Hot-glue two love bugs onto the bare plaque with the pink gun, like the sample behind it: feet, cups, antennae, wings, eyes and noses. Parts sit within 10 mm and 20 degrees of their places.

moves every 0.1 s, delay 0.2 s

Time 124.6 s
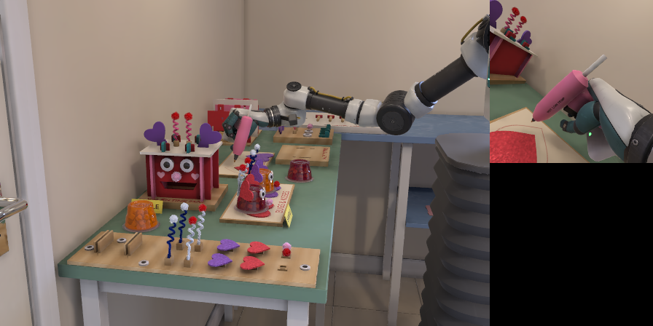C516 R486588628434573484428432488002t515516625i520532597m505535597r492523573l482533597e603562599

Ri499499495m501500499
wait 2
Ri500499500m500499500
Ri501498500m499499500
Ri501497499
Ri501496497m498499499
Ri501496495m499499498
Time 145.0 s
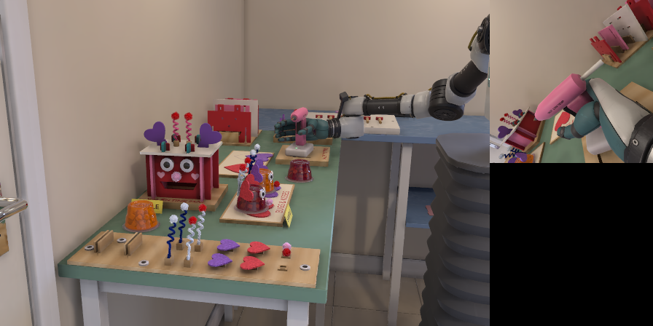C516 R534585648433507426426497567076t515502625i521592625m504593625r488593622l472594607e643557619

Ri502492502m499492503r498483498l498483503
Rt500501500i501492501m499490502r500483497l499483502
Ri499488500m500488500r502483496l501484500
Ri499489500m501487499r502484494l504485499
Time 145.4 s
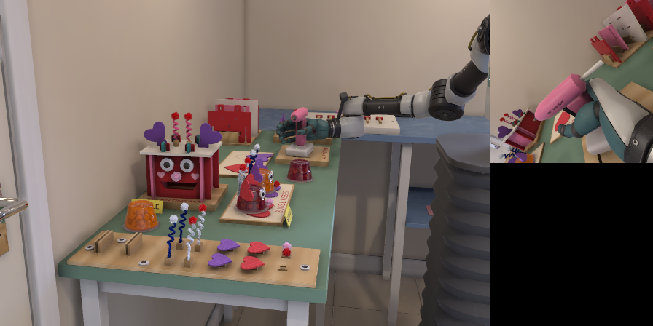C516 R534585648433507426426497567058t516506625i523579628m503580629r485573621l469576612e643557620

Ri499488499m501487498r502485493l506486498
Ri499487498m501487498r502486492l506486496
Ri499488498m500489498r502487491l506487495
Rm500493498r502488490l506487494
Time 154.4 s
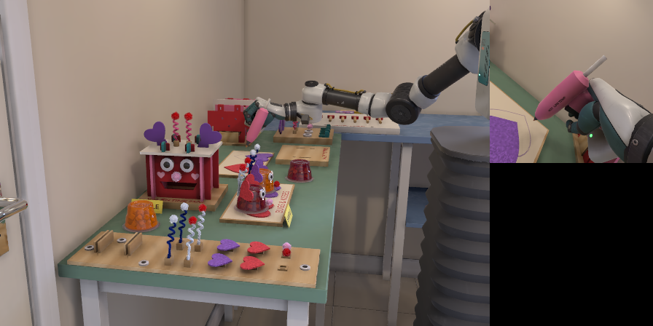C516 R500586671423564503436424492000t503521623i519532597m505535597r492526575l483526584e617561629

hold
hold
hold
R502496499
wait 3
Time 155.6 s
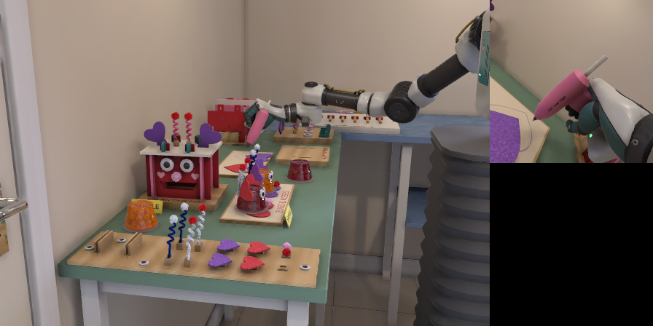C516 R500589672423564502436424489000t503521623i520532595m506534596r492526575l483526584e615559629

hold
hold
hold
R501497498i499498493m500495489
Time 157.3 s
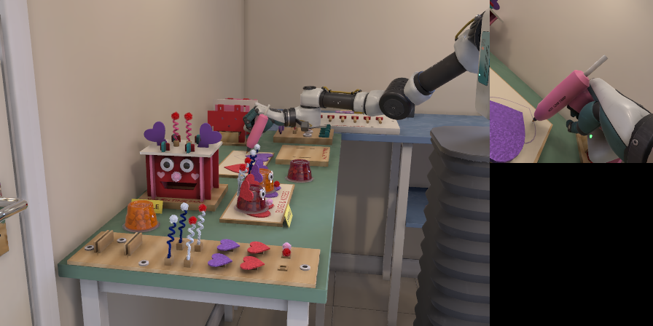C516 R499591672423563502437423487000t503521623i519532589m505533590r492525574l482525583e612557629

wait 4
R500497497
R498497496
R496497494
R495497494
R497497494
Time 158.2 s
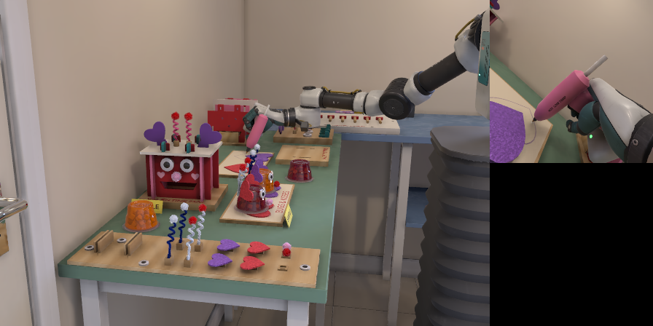C516 R499591672423563502437423487000t503521623i519532589m505533589r492525574l482525583e612557629

R499497496
hold
hold
hold
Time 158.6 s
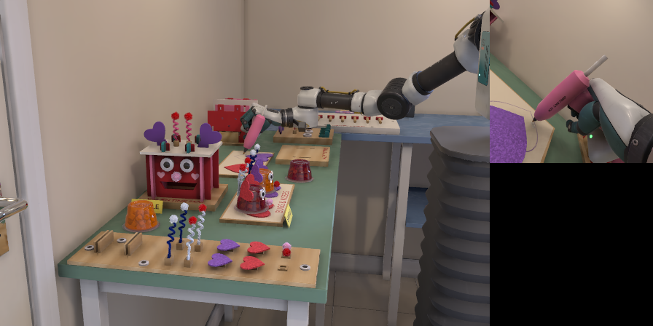C516 R497591670423563502437423487000t503521623i519532589m505533589r492525574l482525583e611557628

Ri500501505m500503508
Ri500501506m500506511
Ri501501506m500508512
Ri501501505m500506509
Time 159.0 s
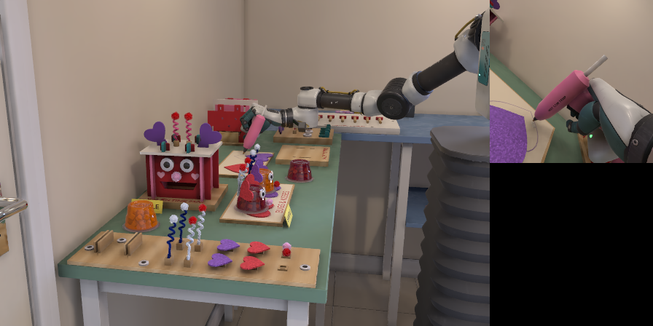C516 R497591670423563502437423487000t503522623i519533595m505535597r492526575l482526583e610557628

Rt500501500i500500504m500500504
Ri500500504m500496501
Rm500496499
hold
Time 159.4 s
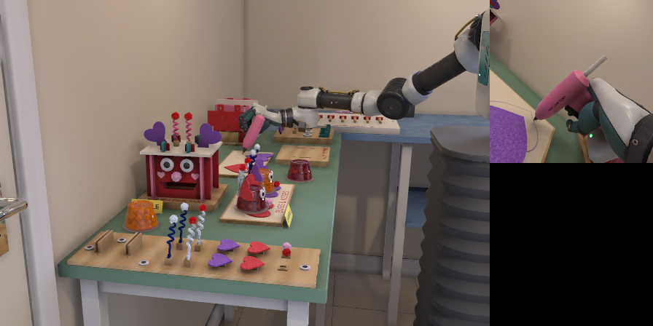C516 R497591670423563502437423487000t503521623i519534601m505539605r492526575l482526583e610557628

Ri500500499m500499499
hold
hold
R506487500
R512478501498500499500
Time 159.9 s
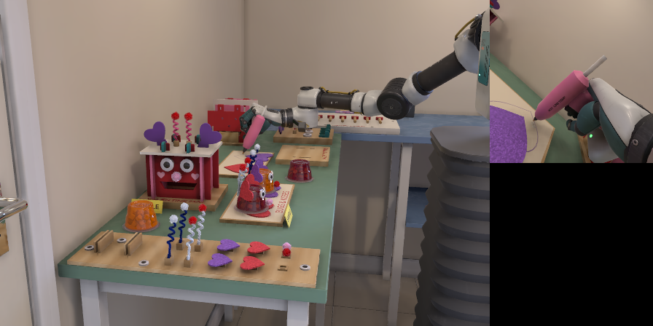C516 R497591670423563502437423487000t503522623i520533601m505536604r492526575l482526583e610557628

R518479496492498499500
R523487489484496499500
R531492482474494498500
R540489480465492497500
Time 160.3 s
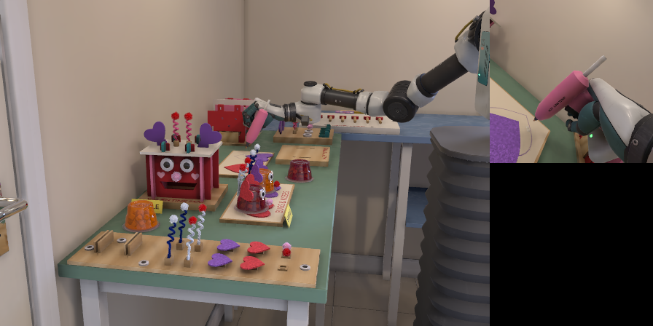C516 R500586670423564499437423490000t504521623i520534601m505536604r492526575l482526583e617560630

R552481482455491495500
R559475486449490493500
R559477483445489490500
R553485475446487488500
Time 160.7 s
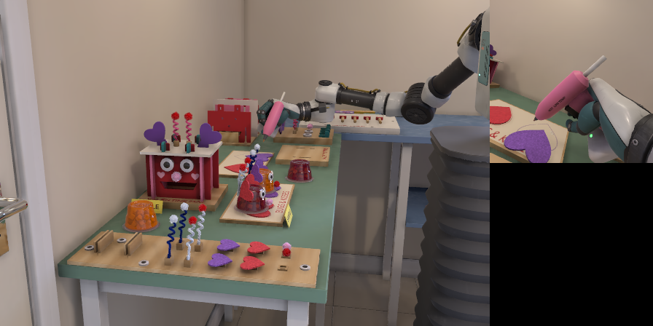C516 R514583663427559465433427516000t504521623i520534601m505536604r492526575l482526583e632561635

R543494468451485487500
R535500466458485488500
R526503470467487490500
R519506477476490492500
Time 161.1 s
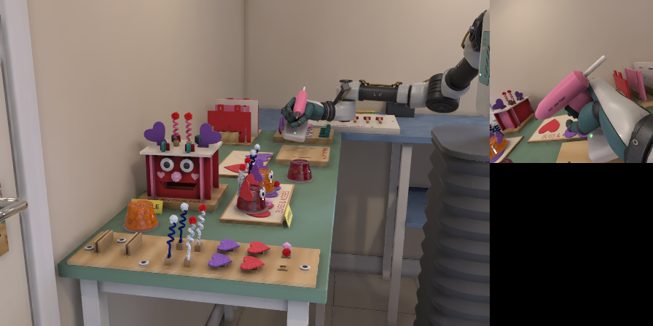C516 R535576653443529424420461545000t504521623i520534601m505536604r492526575l482526583e650555643

R511512487486494495500
R506520494493497497500
R502520497
R500514498
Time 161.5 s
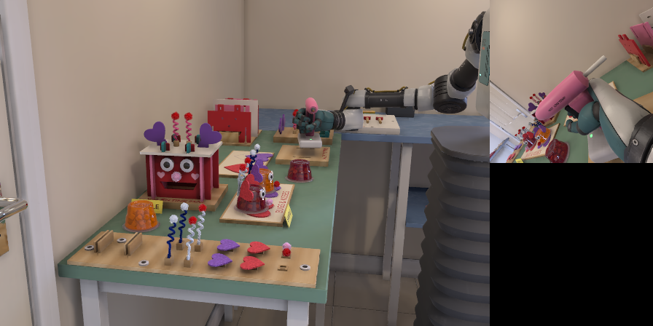C516 R544580643456505410411487543000t504521623i520534601m505536604r492526575l482526583e653558640

R500506499
hold
hold
hold
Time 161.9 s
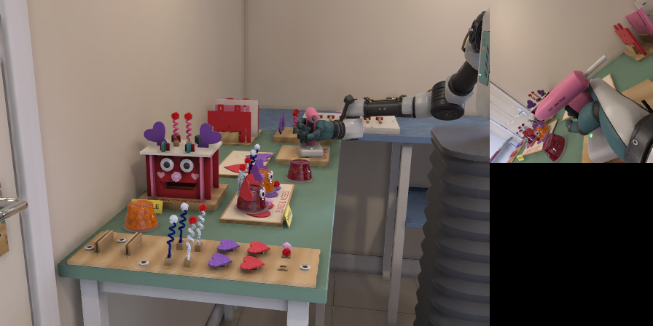C516 R544585643457503410410488543000t504521623i520534601m505536604r492526575l482526583e651560639

hold
Rt500501500r500500498l502499499
Rt500501500r500501500l500499500
Rt500498500i500502501m500502501r499502501l499501501
Rt499495500i500504502m500504501r499503501l498503502
R500499498t502487501i502519514m499519511r498512516l497514511
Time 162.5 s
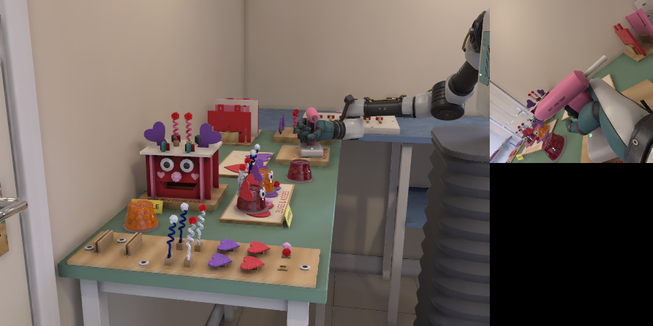C516 R544585643457504410410488543000t504521623i520534601m505536604r492526576l481526584e651560639

R501499500t502474500i502537521m499538516r496548541l496545526
R505498508t508480501i502534518m499538515r497555539l491550523
R510497520t508492500i500530509m500525509r498545523l497544509
R517495536t507504500i499522503m500519505r500521505l500523498
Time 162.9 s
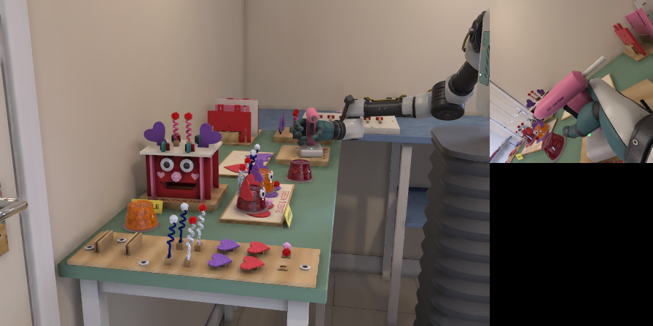C516 R544585643457504410410488543047t506501624i522562620m504565618r488554610l471554608e651560639

R522491546t504505500i499516501m500513503r500510501l501513496
R521481544503499500500r500506500l501508497
R515468533506496499500i500504500r500505500
R508446520512492496500m500501500
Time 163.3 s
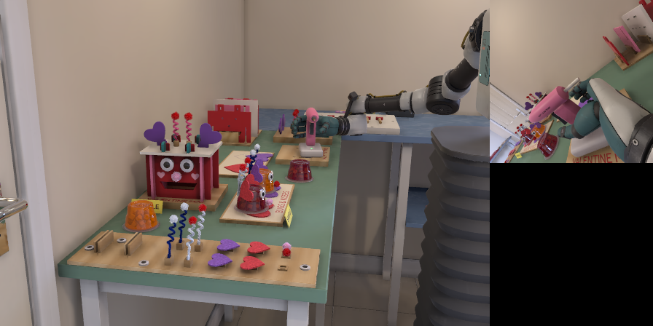C516 R550584658457504410410488543074t514501625i521590625m504590625r488589621l473588609e648557641

R505425512518490492500m500501500
R506409502524488487500l499503499
R508406493528488483500
R507421481528491479500
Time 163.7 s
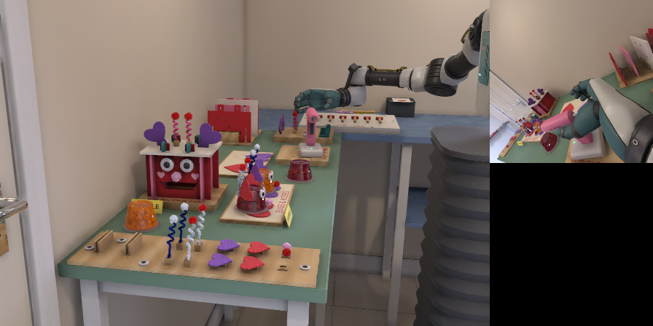C516 R554563666467523408406488531076t515501625i521592625m504592625r488592621l473591608e649544648

R504447472526496477500
R495482466521501477500
R486508466516505480500
R472531473512510486500
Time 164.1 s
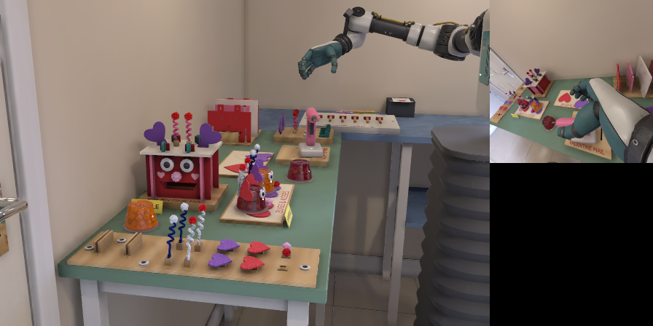C516 R557539660488560421402506520076t515501625i521592625m504592625r488592621l472594608e657519655

R462542483510514490500
R455543496510517493500
R452538508511519494500
R454532517513521493500
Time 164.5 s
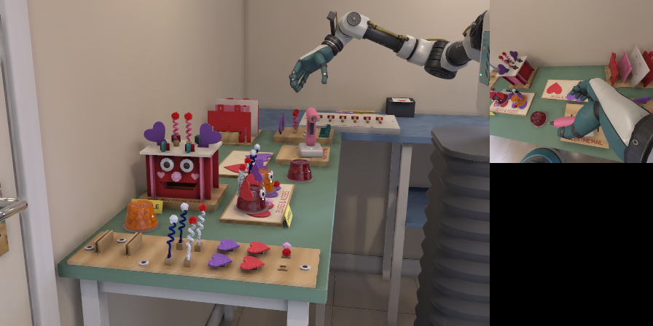C516 R547551651490574433408519534076t515501625i521592625m504592625r488592621l472594608e650531653

R460527521515522490500
R466523522516523486500
R473522518517523483500
R480522513518523481500
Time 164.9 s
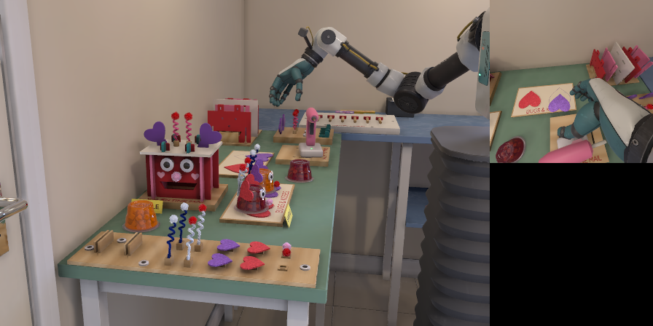C516 R528564660483586453426520564076t515501625i521592625m504592625r488592621l472594608e618556634

R484527506521522483500
R486538499526521486500
R487549491530518490500
R488556481531512496500
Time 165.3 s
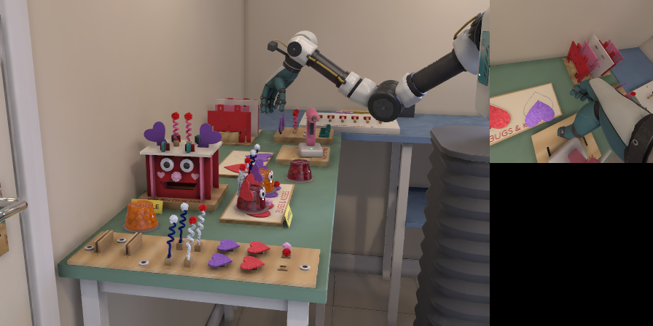C516 R521573664491597476449516585076t515501625i521592625m504592625r488592621l472594608e602558620

R488558475529505501500
R493552478520500502500
R497541488510499501500
R501525497
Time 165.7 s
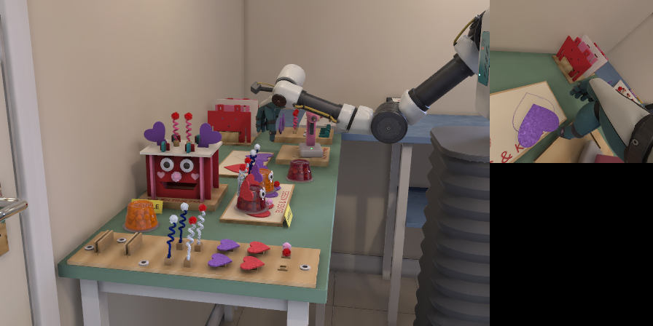C516 R516595658493598516462482591076t515501625i521592625m504592625r488592621l472594608e600572596

R501515499
hold
R501501499
hold
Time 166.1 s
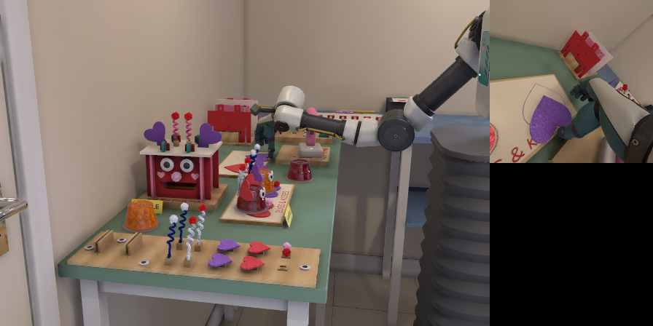C516 R516602658492598519462480590076t515501625i521592625m504592625r488592621l472594608e602574594

hold
R499500500
R497499501t501499500
R494499501
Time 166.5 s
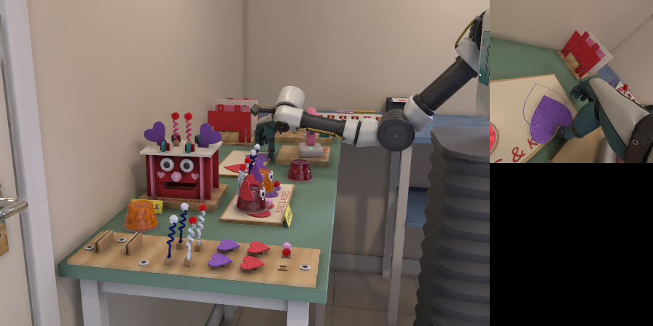C516 R515602658492598519462480590076t514502625i521592625m504592625r488592621l472594608e602573594

R491499502
R488499502501500501500t502501500
R487499503
R487499503
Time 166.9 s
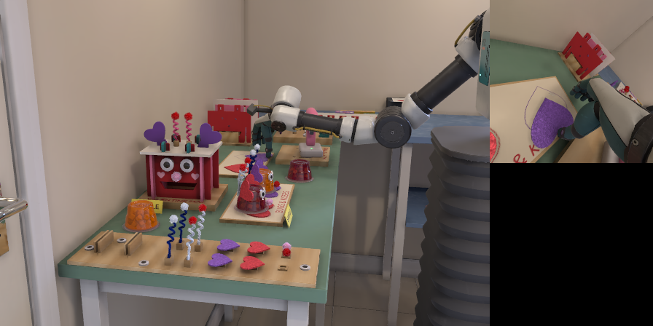C516 R512602659492598518462480590077t514500624i521592625m504592625r488592621l472594608e598571595

R487499503t503502500
R489499503
R491499502t502502500
R495499501t502502500
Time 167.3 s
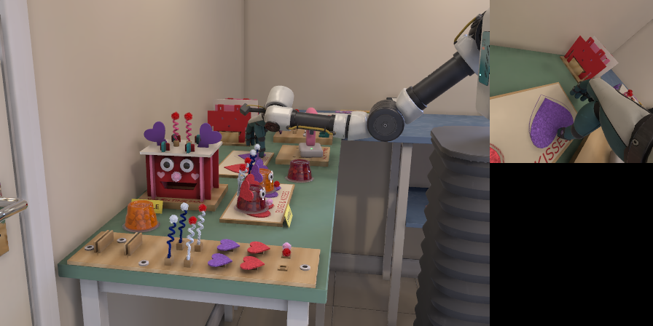C516 R507602660492598519462480590077t515500624i521592625m504592625r488592621l472594608e595567595

R498497500
R502488499
R504477499t501501501
R504469498t499500501
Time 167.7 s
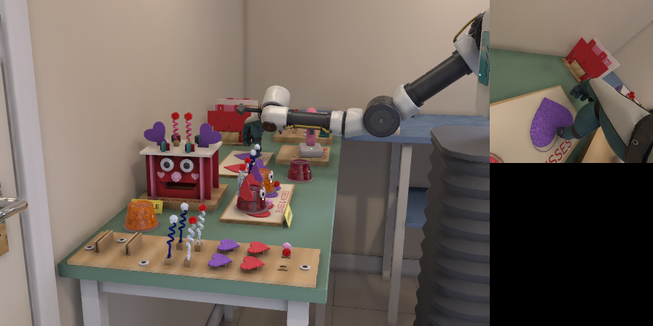C516 R505602661492598519462480590075t517502624i521592625m504592625r488592621l472594608e592564596

R504470498t498499500
R503480498
R502490499
hold
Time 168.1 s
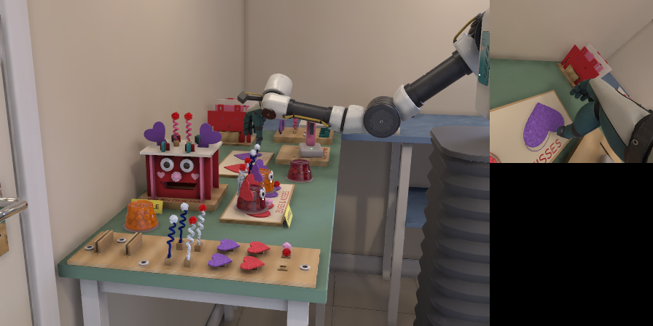C516 R507592660492598519462479590075t515502624i521592625m504592625r488592621l472594608e592565596

hold
hold
R512490504492499500500
R523480508483498500500
R532465505475493501500
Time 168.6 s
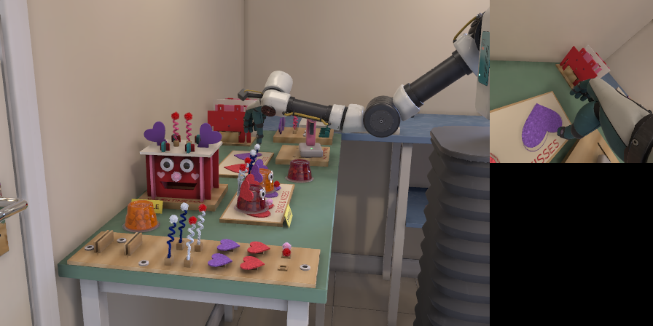C516 R507591660492598519462479590076t515501624i521592625m504592625r488592621l472594608e592564596

R534457496471487502500
R532453490471484504500
R529455490473486507500
R522467501475493513500
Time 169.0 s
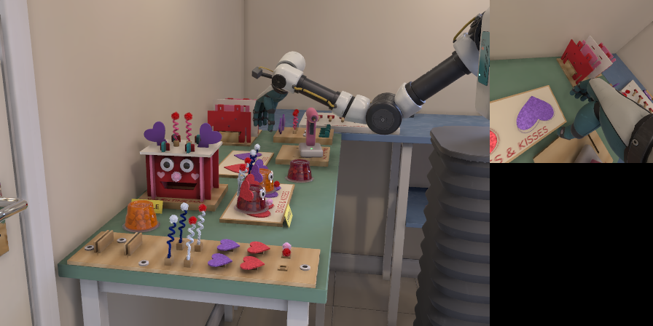C516 R516582661490599491455504589076t515501624i521592625m504592625r488592621l472594608e598564608

R517479515476499518500
R517488524477499521500
R519489525479496524500
R523484516483490524500
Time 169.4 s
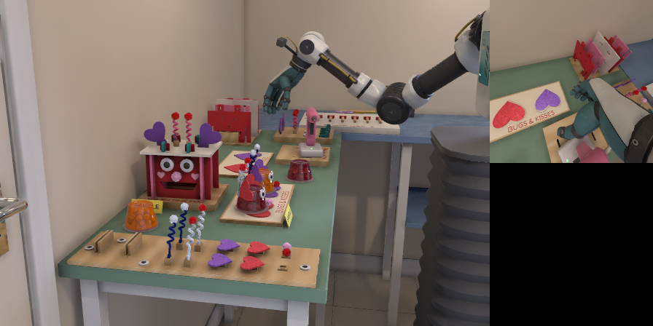C516 R525569660479589458443524578076t515501624i521592625m504592625r488592621l472594608e612560627

R525477505486486523500
R526472494490484522500
R524470487492484521500
R523470483493484520500
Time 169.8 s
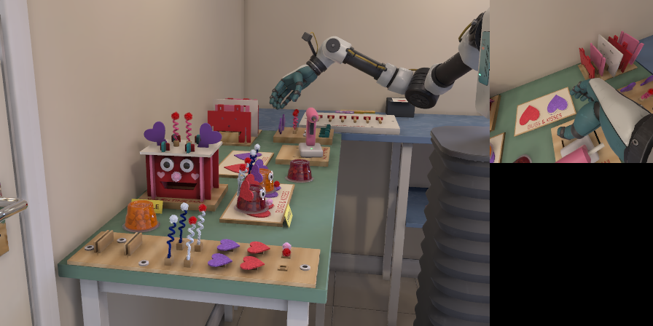C516 R533562665463565434425521562076t515501624i521592625m504592625r488592621l472594608e643545647

R520471482494486519500
R518475485494489518500
R516482494494493518500
R515492506493496518500
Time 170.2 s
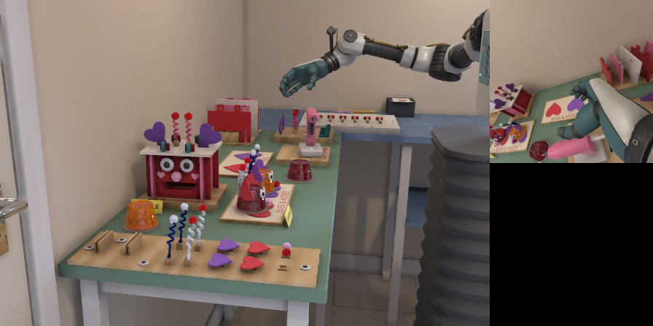C516 R541552659463551422411506546076t515501624i521592625m504592625r488592621l472594608e654531653

R517510521491499516500
R518528528489501513500
R519548526487501508500
R517558516486500504500
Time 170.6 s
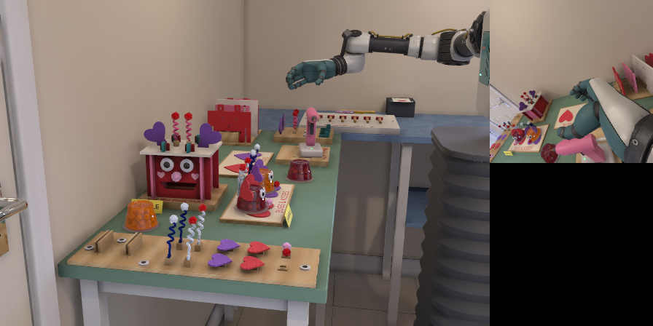C516 R546549660459536416409490540076t515501624i521592625m504592625r488592621l472594608e658524654

R514563501485498500500
R510557491486497499500
R506544487489496498500
R504530488493497499500
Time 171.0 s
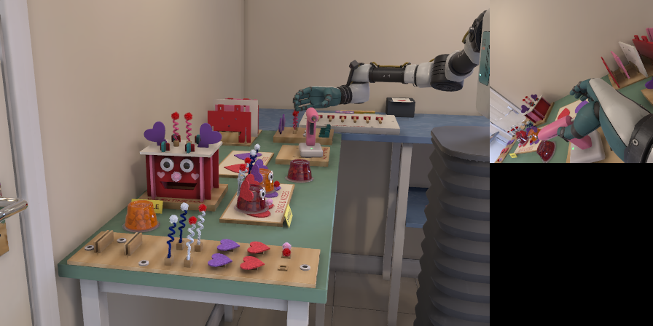C516 R553571667458515411409492542076t515501624i521592625m504592625r488592621l472594608e651547647

R502513493497498499500
R502504496
hold
hold
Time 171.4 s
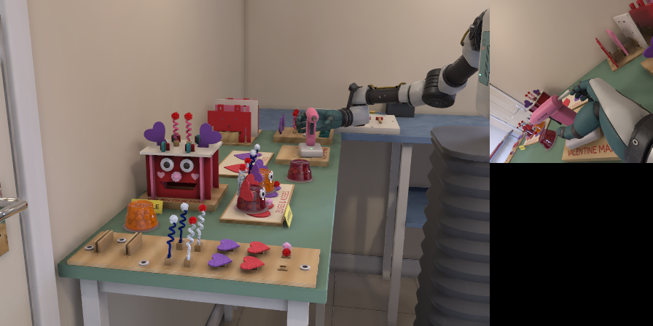C516 R554582664461507408408497539076t515501624i521592625m504592625r488592621l472594608e646552644

hold
hold
R500498499
hold
R500498499
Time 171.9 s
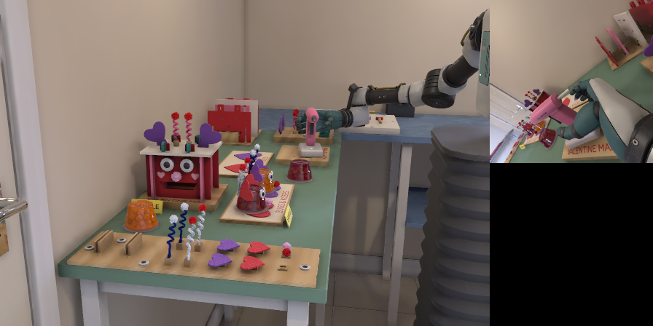C516 R555582664461507408408497539076t515501624i521592625m504592625r488592621l472594608e646552644

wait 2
Rt500499500i500501500m500501500r500502500l500501499
Rt500487499i500510500m500513500r500512500l500510495
Rt500486499i500511500m500514500l500511494
Ri500508499l499510495
